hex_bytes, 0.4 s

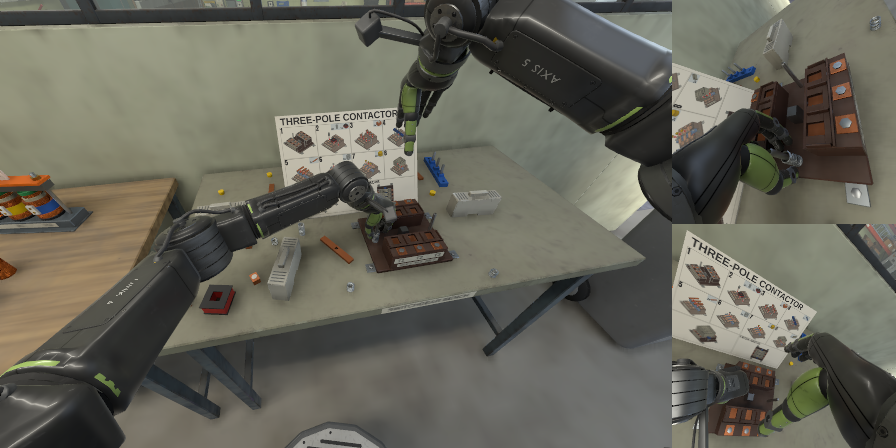R 133 211 464, 0 100 0, 9 0 100, 96, tips 15 -12 123, 21 106 124, 4 106 125, -13 107 122, -28 104 102. L 111 483 471, -2 100 0, -77 -1 -63, 30, tips 15 -24 124, 24 -70 126, 6 -69 125, -9 -40 62, -21 -40 56. Base. Camera 536, 0 70 72, 100 0 0

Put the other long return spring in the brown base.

8008008008008008000008008008008008008008008008008008008008008008007F8805756800800800AFF8008008007F380D7F38008008008017FA8237FC80181C800800800
